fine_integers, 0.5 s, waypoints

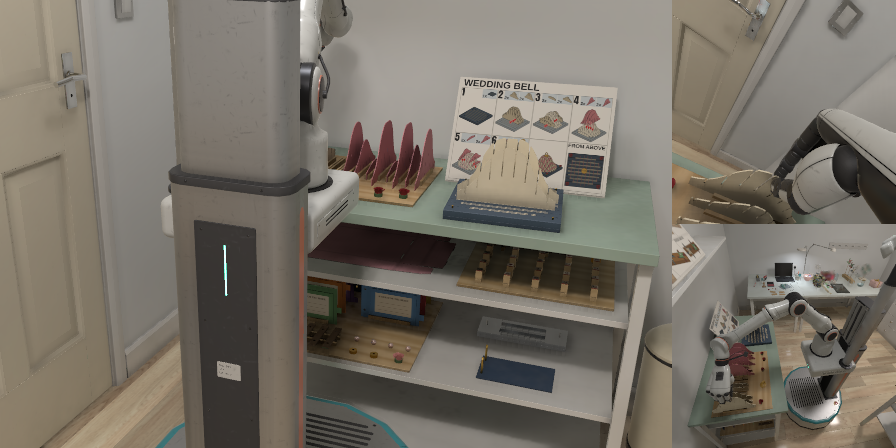R 685 288 936, -1 9 -100, 12 99 8, 0, tips 22 56 176, 24 74 178, 9 61 100, -14 57 90, -30 56 80. Base. Camera -1278 -541 1372, 89 29 -35, 32 -95 2
68484,28764,93594,-1945,-31197,-1322,0,2164,5612,17578,2358,7429,17752,904,6132,10012,-1380,5704,8951,-2996,5643,8044,0,0,0

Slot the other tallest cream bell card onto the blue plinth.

68526,28724,96824,-1943,-31201,-1325,0,2246,6562,17256,2529,6425,17374,908,6140,9176,-1412,5856,8171,-2972,5849,7419,0,8,-3
